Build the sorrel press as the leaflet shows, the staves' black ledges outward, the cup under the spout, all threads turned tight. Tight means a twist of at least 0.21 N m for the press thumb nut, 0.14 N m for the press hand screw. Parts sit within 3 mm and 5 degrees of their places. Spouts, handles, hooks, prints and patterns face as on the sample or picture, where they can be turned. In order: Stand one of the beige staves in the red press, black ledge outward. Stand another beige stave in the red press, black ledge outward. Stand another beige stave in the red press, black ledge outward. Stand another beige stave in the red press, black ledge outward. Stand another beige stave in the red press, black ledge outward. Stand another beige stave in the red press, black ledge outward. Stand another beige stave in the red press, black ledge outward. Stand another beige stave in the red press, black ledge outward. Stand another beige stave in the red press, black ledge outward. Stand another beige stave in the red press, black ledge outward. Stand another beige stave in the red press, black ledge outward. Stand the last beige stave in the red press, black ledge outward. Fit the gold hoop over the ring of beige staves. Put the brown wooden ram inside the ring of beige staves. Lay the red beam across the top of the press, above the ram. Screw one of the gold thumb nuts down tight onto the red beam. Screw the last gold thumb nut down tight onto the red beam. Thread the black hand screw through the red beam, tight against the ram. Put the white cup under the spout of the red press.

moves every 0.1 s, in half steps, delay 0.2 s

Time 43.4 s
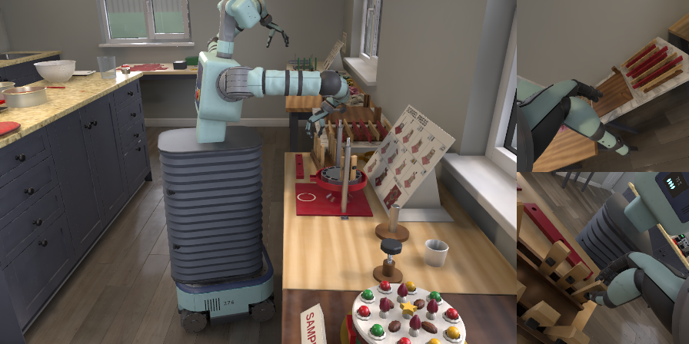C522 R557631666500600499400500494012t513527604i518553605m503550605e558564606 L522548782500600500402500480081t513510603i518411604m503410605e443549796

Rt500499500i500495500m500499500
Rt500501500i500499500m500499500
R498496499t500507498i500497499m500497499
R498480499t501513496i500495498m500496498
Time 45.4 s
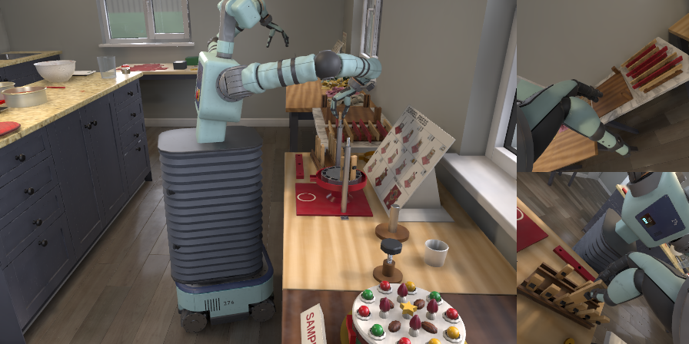C522 R578601634500600501401500512005t513530604i517548605m504547605e552545585 L522548782500600500402500480081t513510603i518411604m503410605e443549796

R525500381497522500500
R514500381500522500500
R506502381500522500500
R496502380498522499500
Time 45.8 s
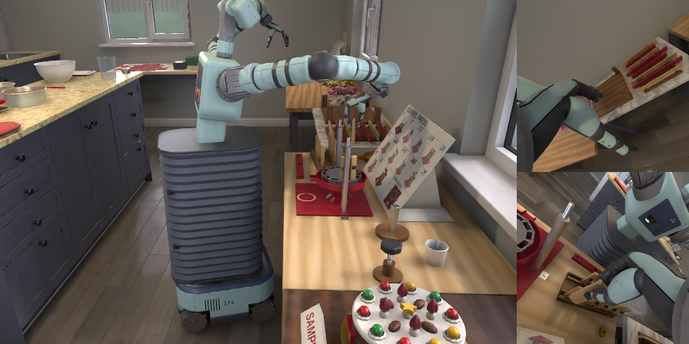C522 R585602608500600500405500530005t513530604i517548605m504547605e546545572 L522548782500600500402500480081t513510603i518411604m503410605e443549796

R488502380498522499500
R481504382497522500500
R476506385499520502500
R472504398500514500500
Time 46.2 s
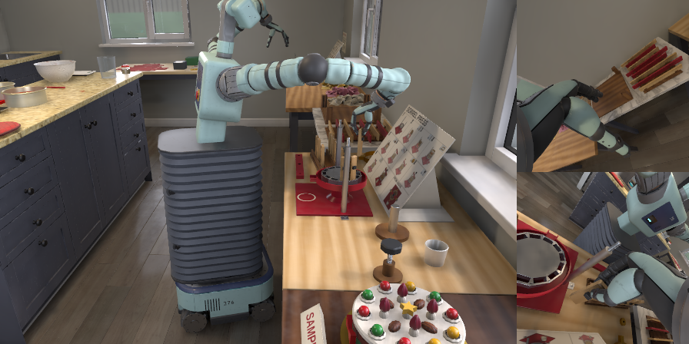C522 R584603582500600500411500546005t513530604i517548605m504547605e538545560 L522548781500600500402500480081t513510603i518411604m503410605e443549796

R473506412498510499500
R477506429497506500500
R482506447
R487510470
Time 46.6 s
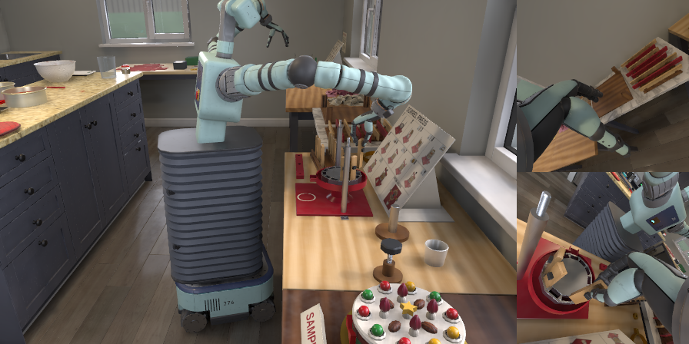C522 R579605561500600500416500555005t513530604i517548605m504547605e530545552 L522548781500600500402500480081t513510603i518411604m503410605e443549796

R492512488500500500500
R497506497
hold
hold
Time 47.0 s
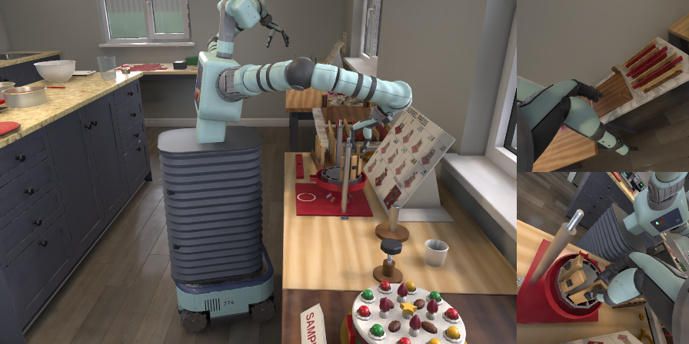C522 R577607555500600500417500555005t513530604i517548605m504547605e528546550 L522548781500600500402500480081t513510603i518411604m503410605e443549796

R497498500
R496500499500490500500
R494504498503482500500
R496506499503486500500
R497508500
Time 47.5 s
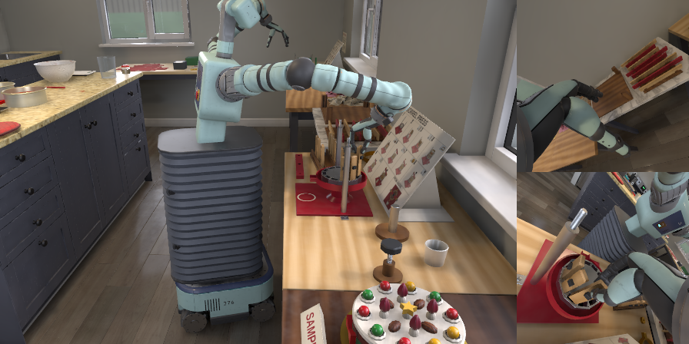C522 R576608554500600500414500551005t513530604i517548605m504547605e529546551 L522548781500600500402500480081t513510603i518411604m503410605e443549796

R497508500
R497508500
R497508500
R497508500
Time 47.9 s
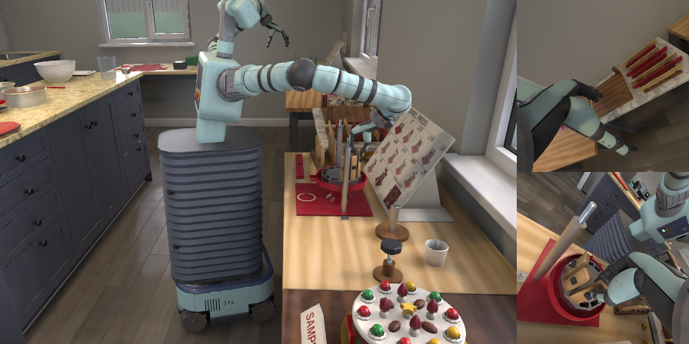C522 R576610554500600501412499548005t513530604i517548605m504547605e529547551 L522548781500600500402500480081t513510603i518411604m503410605e443549796

R497506500
R497506500
R497508500
R497508500
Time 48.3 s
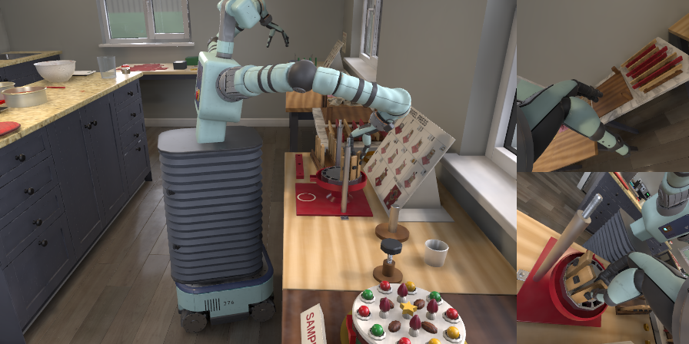C522 R576613554500600501412499548005t513530604i517548605m504547605e530548551 L522548781500600500402500480081t513510603i518411604m503410605e443549796

hold
hold
Rt501511497i500494498m500495498
R498496499t500504499i500498499m500498499
R498494499t500499500i500501500m500501500
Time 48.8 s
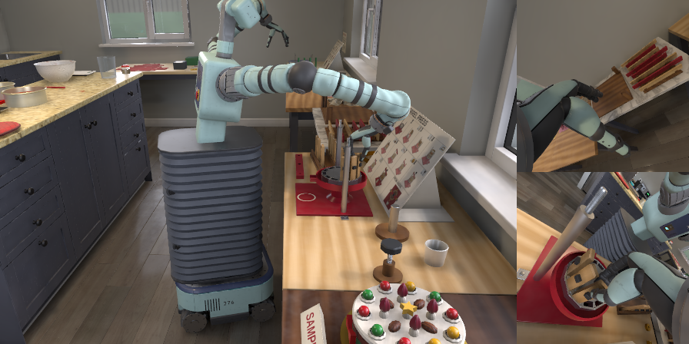C522 R576614554500600501412499548005t513530604i517547605m504547605e530549551 L522548781500600500402500480081t513510603i518411604m503410605e443549796

R497492500t500499500i500501500
R497480500t500498500i500502500m500502500
R497466500t500498500i500502500m500503500
R499450502t500495500i500505500m500507500
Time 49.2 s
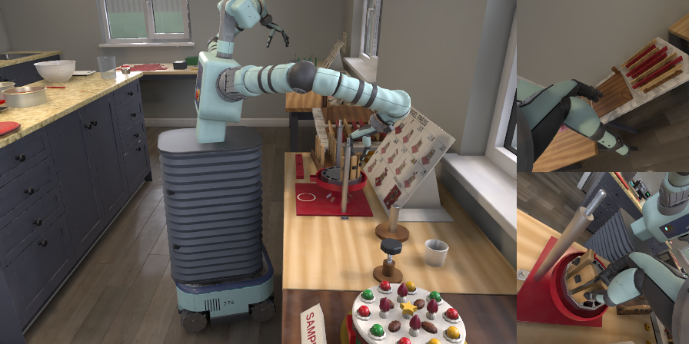C522 R576613554499600501412499548008t513527605i517549605m504548606e530549551 L522548781500600500402500480081t513510603i518411604m503410605e443549796

R499440502t500491500i500510500m500512500
R502448510
R507464522500498500500
R514480547500496500500
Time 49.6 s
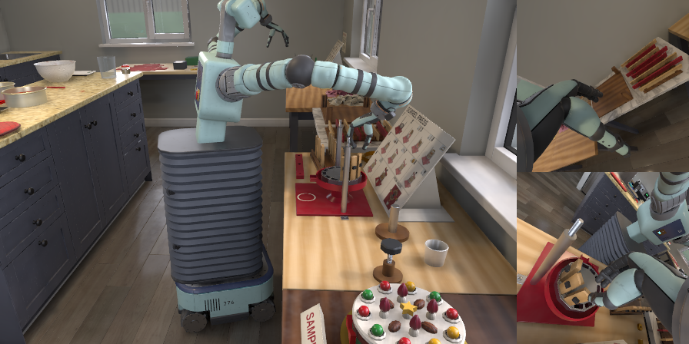C522 R576603555500600501412499548023t513521605i517556605m504557606e528545551 L522548781500600500402500480081t513510603i518411604m503410605e443549796

R525490572500494500500e530494529
R530496593500488500500
R527502609500484500500
R522506615500480500500
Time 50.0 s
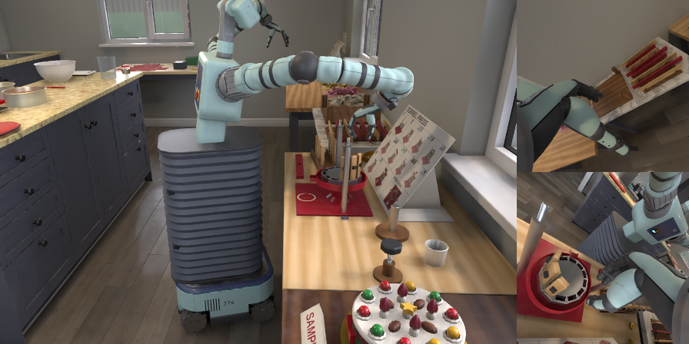C522 R581599567500600501410499544030t513518605i517560605m504561606e532543554 L522548781500600500402500480081t513510603i518411604m503410605e443549796

R513508615500478500500
R500510615501480498500
R489514616501480498500
R478518613500480500500
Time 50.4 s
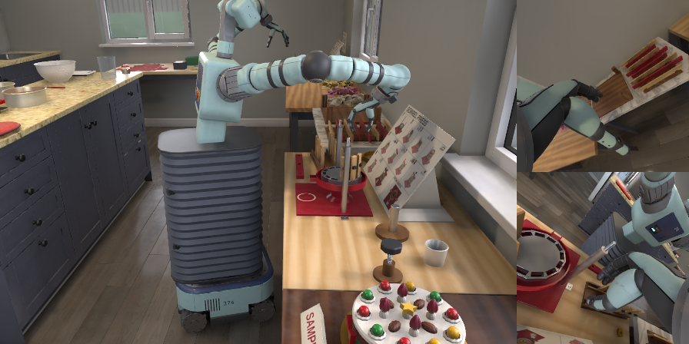C522 R585601592499600500404499530030t513518605i517560605m504561606e541543564 L522548781500600500402500480081t513510603i518411604m503410605e443549796

R465520610500480500500
R453520605501478498500
R444522600503478500500
R437526593502480501500
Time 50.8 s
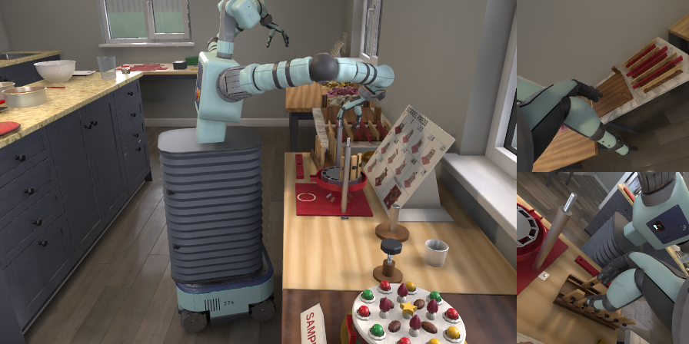C522 R580606617500600499401500514030t513518605i517560605m504561606e547546573 L522548782500600500402500480081t513510603i518411604m503410605e443549796

R432528587500482500500e521520540
R435530574501486498500e518518537
R442532561503490500500
R457534542
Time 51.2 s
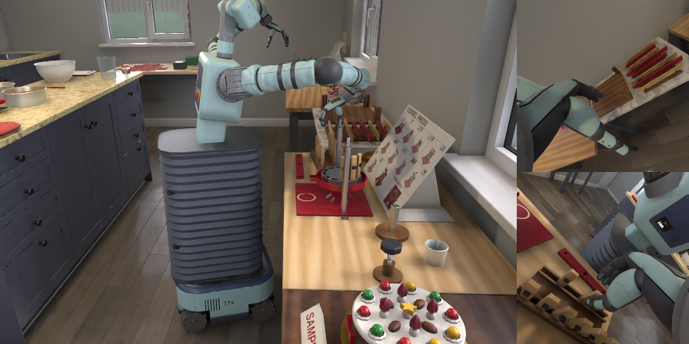C522 R566612637500600498400500499030t513518605i517560605m504561606e552550581 L522548782500600500402500480081t513510603i518411604m503410605e443549796

R473536524502498501500
R486532509
R494524500
R497512497
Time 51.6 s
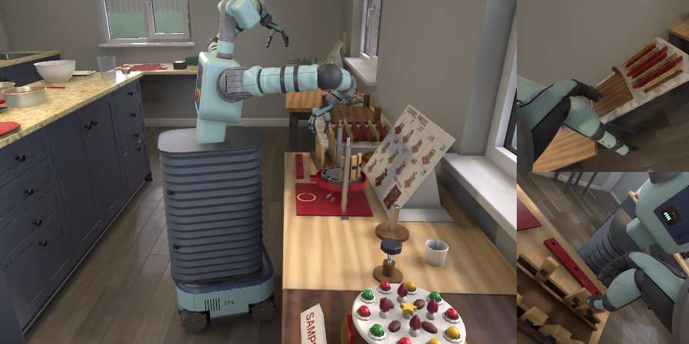C522 R558620646500600499400500495030t513518605i517560605m504561606e554555587 L522548782500600500402500480081t513510603i518411604m503410605e443549796

hold
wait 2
R500498497
R500500497t500504500i500498500m500496500
R498510496t500506500i500496500m500494500
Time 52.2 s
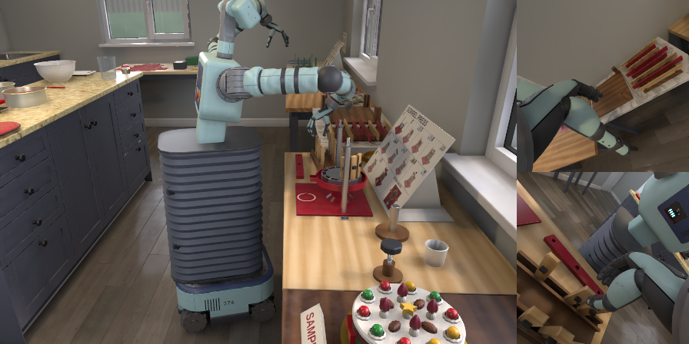C522 R558623646500600500400500495030t513518605i517560605m504561606e555557587 L522548782500600500402500480081t513510603i518411604m503410605e443549796

R498520496t500506500i500496500m500494500
R500526497t500505500i500496500m500494500
R498528499t500505500i500496500m500494500
R497524497501500498500t500505500i500496500m500494499
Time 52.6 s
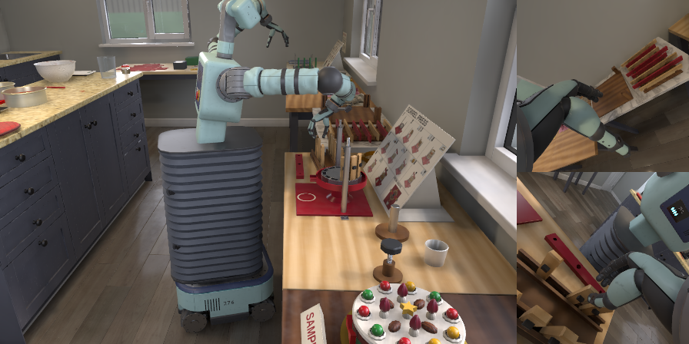C522 R558625646500600500400500495021t513523605i517557605m504556606e555559587 L522548782500600500402500480081t513510603i518411604m503410605e443549796

R498518496t500505500i500495500m500494499
Rt500505500i500495500m500494500
R498500499t500505500i500495500
R498498499t500500499i500495500m500501500
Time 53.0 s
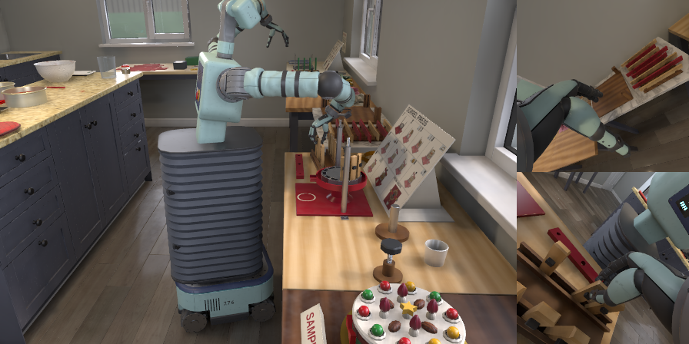C522 R558631646500600500400500495010t513528605i517552605m504549605e555562588 L522548782500600500402500480081t513510603i518411604m503410605e443549796

Rt500504499i500499500m500498499
Rt500509497i500497498m500496498
R498496499t501515495i500494497m500494497
R498480499t501516494i500491496m500493497
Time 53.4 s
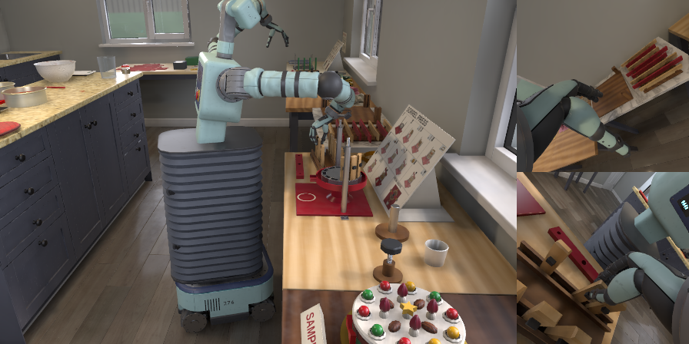C522 R558631646500600500400500495007t513528605i517548606m504548606e555562588 L522548782500600500402500480081t513510603i518411604m503410605e443549796

R498460496
R502436489t501515495
R510418480i499492497
R524414457500502500500
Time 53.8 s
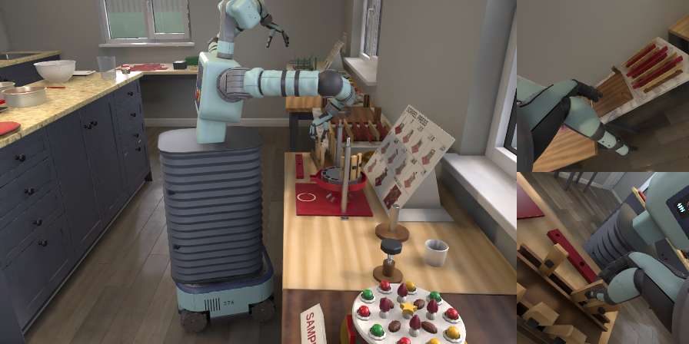C522 R558627646501600500400501495005t513530604i518548605m503547606e555560587 L522548782500600500402500480081t513510603i518411604m503410605e443549796

R535418435499504502500
R544430419499504502500
R546444408500504500500
R546454399500504500500
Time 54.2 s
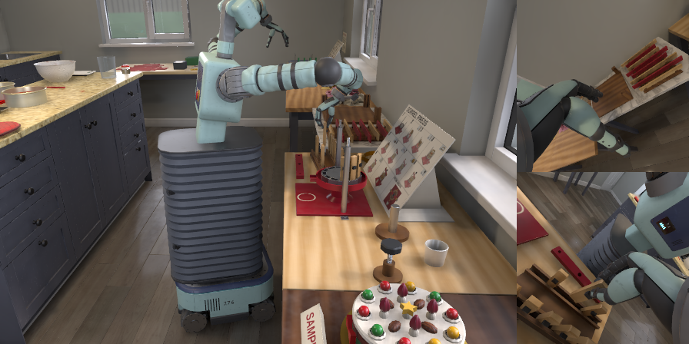C522 R564610637501600500400501497005t513530605i517548605m503547606e551549580 L522548782500600500402500480081t513510603i518411604m503410605e443549796

R543464394497504500500
R535472390497504500500
R528478386498504499500
R523484382498504499500
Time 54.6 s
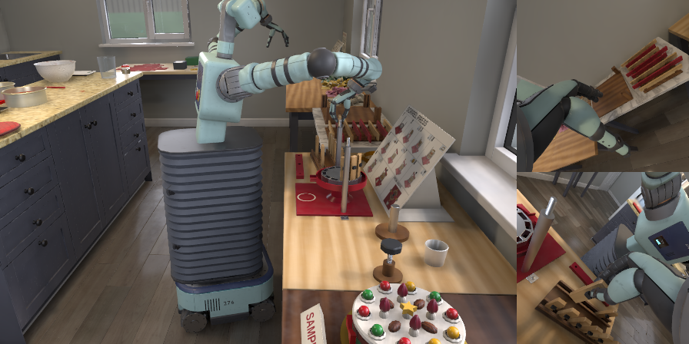C522 R574600616500600500400500500005t513530605i517548605m503547606e545542571 L522548782500600500402500480081t513510603i518411604m503410605e443549796

R516488381497504500500
R508494382497504500500
R502498382497504500500
R497504391497504500500
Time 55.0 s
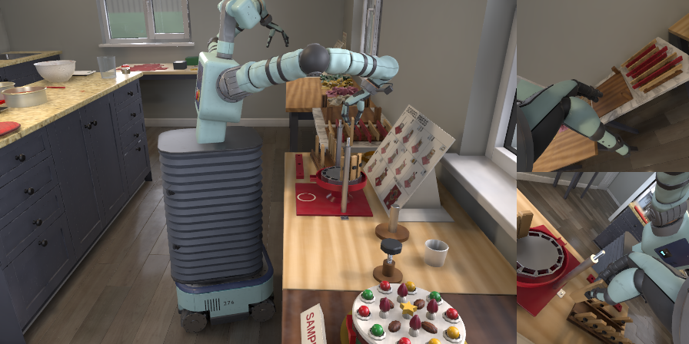C522 R579596591500600501400500504005t513530605i517548605m503547606e539538564 L522548781500600500402500480081t513510603i518411604m503410605e443549796

R494508407
R494514428
R494520447
R495530472
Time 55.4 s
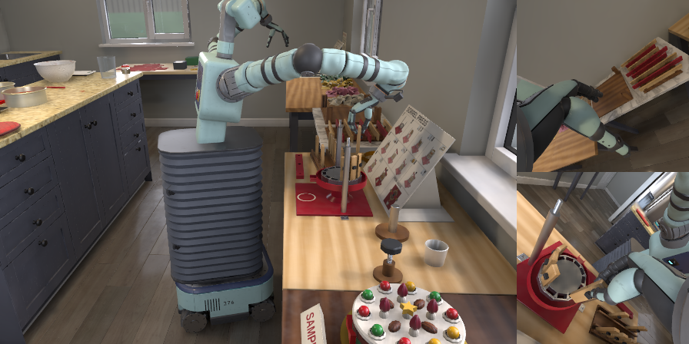C522 R579597569500600500400500507005t513530605i517548605m503547606e534538558 L522548781500600500402500480081t513510603i518411604m503410605e443549796

R498540490
R498536499
R497524500
R497510500
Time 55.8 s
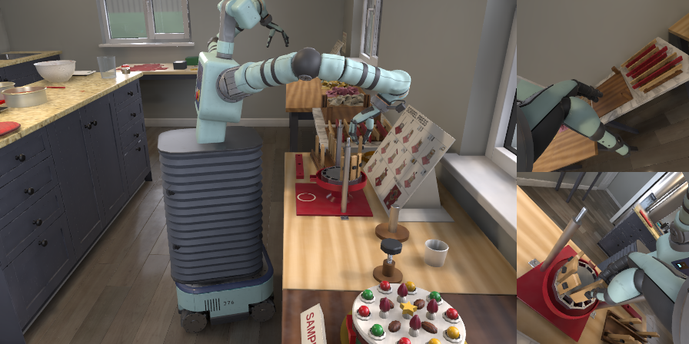C522 R579604561500600500400500506005t513530605i517548605m503547606e534541557 L522548781500600500402500480081t513510603i518411604m503410605e443549796

R497502500
R497498500
hold
hold
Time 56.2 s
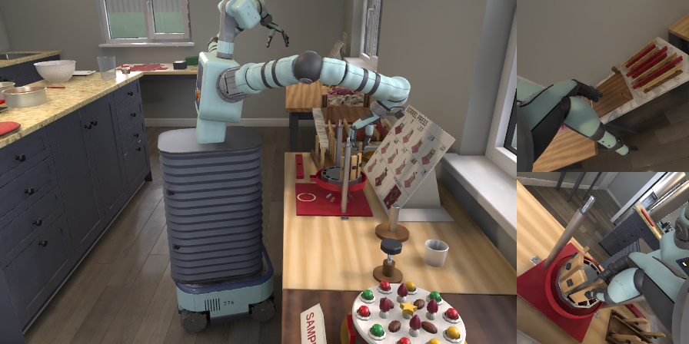C522 R579608561500600499400500506005t513530605i517548605m503547606e534543557 L522548781500600500402500480081t513510603i518411604m503410605e443549796

R498500496506488500500
R497504495508478499500
R497506495506484500500
R497508497
R497508500500498500500
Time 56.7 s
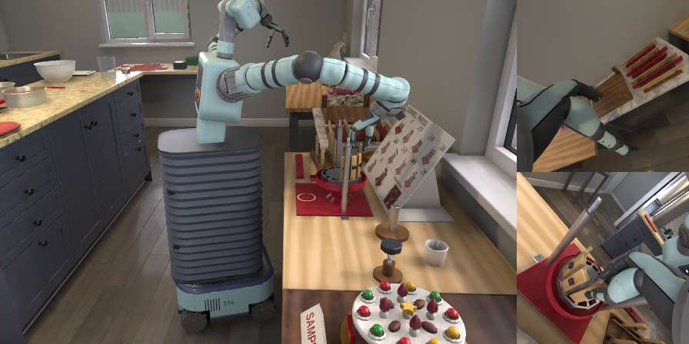C522 R579608561500600503400500498005t513530605i517548605m503547606e534543556 L522548781500600500402500480081t513510603i518411604m503410605e443549796

R497508500
R497508500
R497508500
R497508500
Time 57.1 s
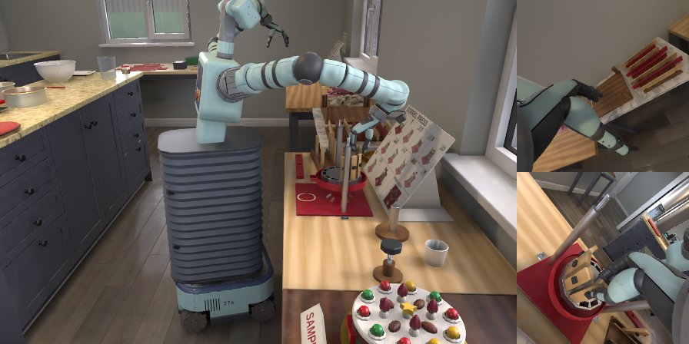C522 R579611561500600503400500495005t513530605i517548605m503547606e534544556 L522548781500600500402500480081t513510603i518411604m503410605e443549796

R498508499
R498508499
R497508500
hold
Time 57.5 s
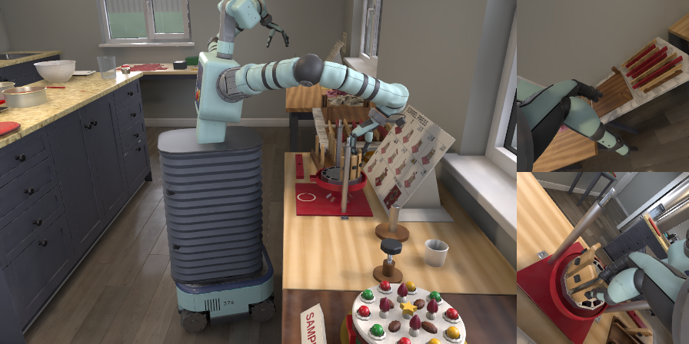C522 R579613561500600503400500495005t513530605i517548605m503547606e535545557 L522548781500600500402500480081t513510603i518411604m503410605e443549796

hold
R498498499
hold
Rt500511497i500494498m500495498
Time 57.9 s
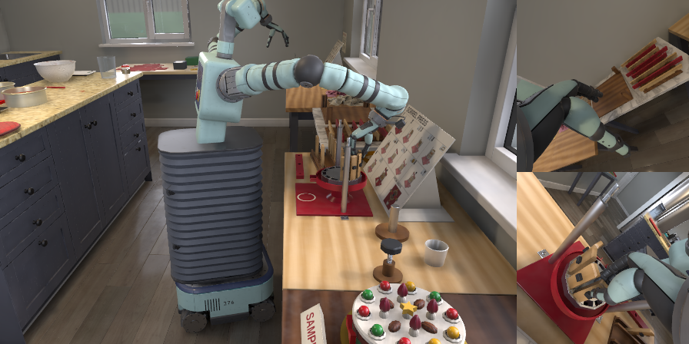C522 R579615561500600503400500495005t513530605i517548605m503547606e535546556 L522548781500600500402500480081t513510603i518411604m503410605e443549796

Rt500504499i500498499m500498499
R497496500t500499500i500501500m500501500
R497494500t500499500i500501500
R498490499t500498500i500502500m500502500
R498480499t500498500i500502500m500503500
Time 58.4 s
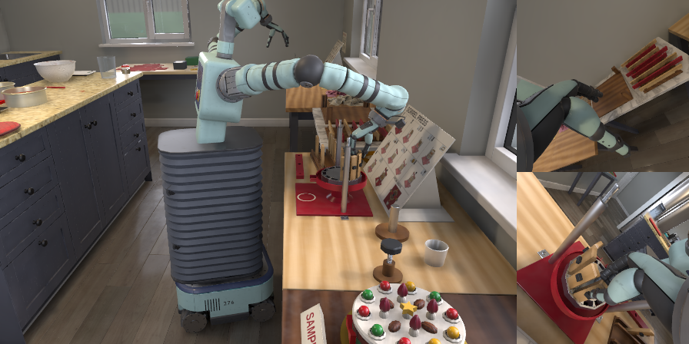C522 R579614561500600503400500495008t513529605i518550605m503548606e535546557 L522548781500600500402500480081t513510603i518411604m503410605e443549796

R497470500t500495499i500506500m500507499
R498464506t500490499i500511500m500511499
R501464514i500509500
R508472539t500494500i500505500
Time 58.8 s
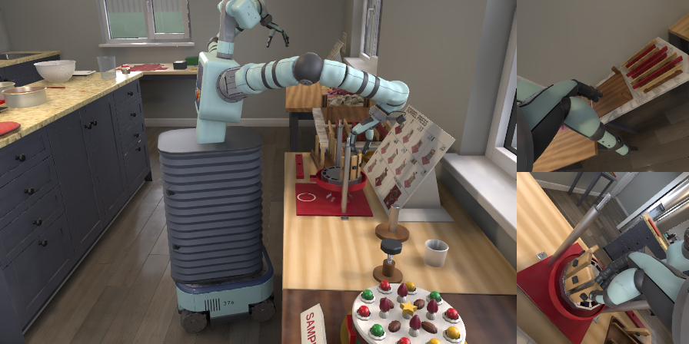C522 R579610561500600503400500495015t513525605i518554605m503553605e534544556 L522548781500600500402500480081t513510603i518411604m503410605e443549796

R514484566
R519492591
R521496606
R515500614500500500500
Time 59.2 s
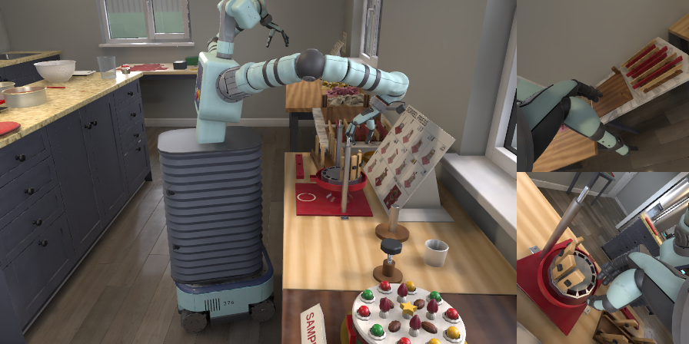C522 R581605571500600503400500495030t513518604i518561605m503561605e536541559 L522548781500600500402500480081t513510603i518411604m503410605e443549796

R510504616498500499500
R505506616
R501508618500500500500
R493512617e535514563
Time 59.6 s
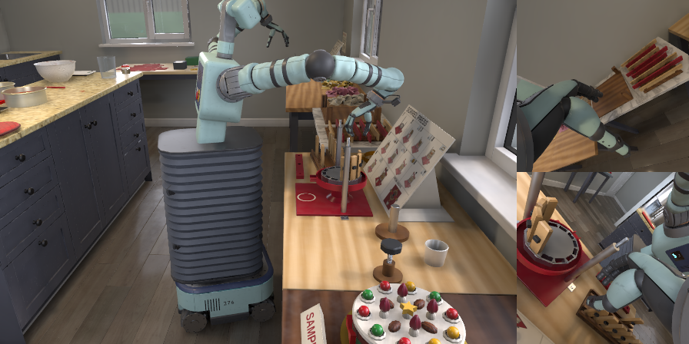C522 R585606597500600502400500495030t513518604i518561605m503561605e544543569 L522548782500600500402500480081t513510603i518411604m503410605e443549796

R488512614500502500500e532516563
R482514615498502499500
R476516612
R470518610
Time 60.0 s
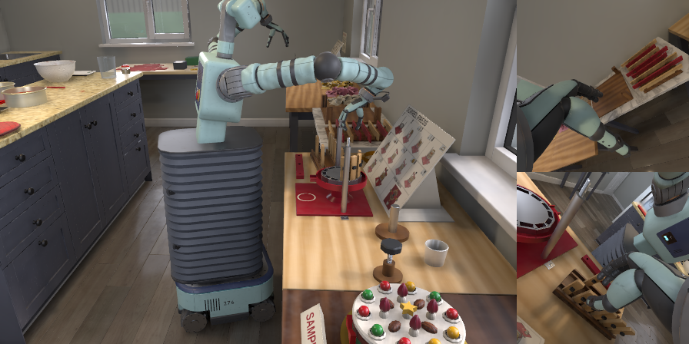C522 R584609622500600500400500495030t513518604i518561605m503561605e551546582 L522548782500600500402500480081t513510603i518411604m503410605e443549796

R467520604
R471522591
R472524574500500500500
R479528551
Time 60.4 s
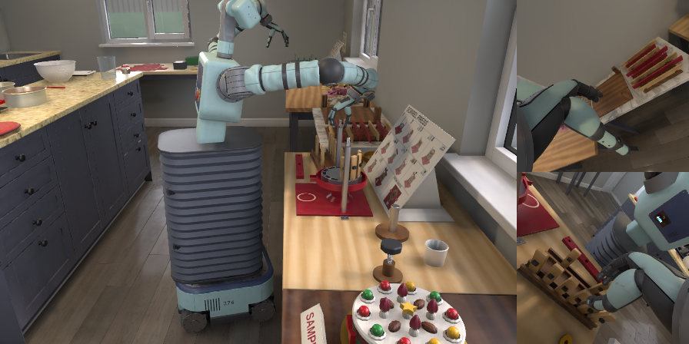C522 R577614646500600500400500495030t513518604i518561605m503561605e556552595 L522548782500600500402500480081t513510603i518411604m503410605e443549796

R486530531
R492528512
R496522502
R498510499
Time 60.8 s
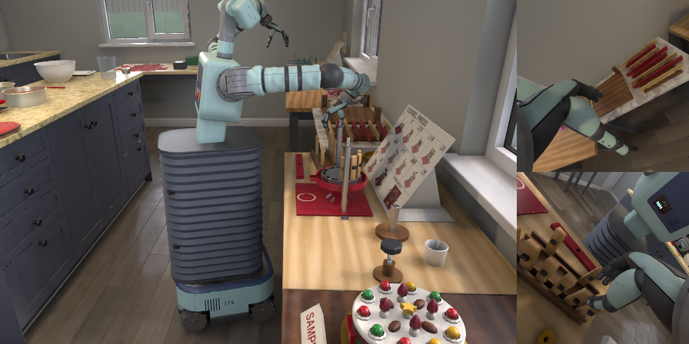C522 R574620657500600499400500495030t513518604i518561605m503561605e558558603 L522548782500600500402500480081t513510603i518411604m503410605e443549796

hold
R497498497
hold
R498500496t500503500i500498500m500498500
R498508496t500506500i500496500m500496500
